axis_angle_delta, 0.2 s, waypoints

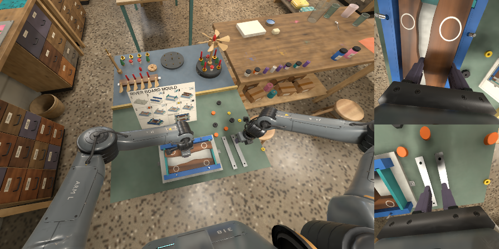R 358 -374 952, 0 0 -100, 0 -100 0, 26. L 368 -30 931, 0 0 -100, 100 0 0, 57. Base. Head -12 67. Camera 217 -12 1706, 38 -8 -92, -20 -98 0

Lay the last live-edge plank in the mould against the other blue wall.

right position: 0.0 0.0 0.0; rotation: 0.75 -0.63 -0.21 0.1
left position: 0.0 0.0 -1.8; rotation: -0.61 -0.75 -0.24 0.3; gripper: 4.7
base: 0.0 0.0 0.0
